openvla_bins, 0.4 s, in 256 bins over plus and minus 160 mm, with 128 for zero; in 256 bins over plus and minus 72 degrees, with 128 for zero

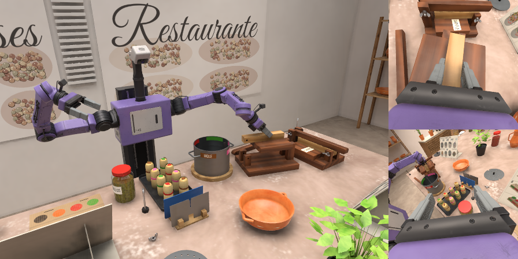R -440 -78 1109, 92 39 3, -18 47 -87, 94. L 403 20 1424, 71 58 39, 21 34 -92, 40. Base. Camera 752, -3 -93 -37

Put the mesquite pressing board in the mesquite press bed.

128 128 128 128 128 128 255 130 157 139 129 128 128 2 128 128 128
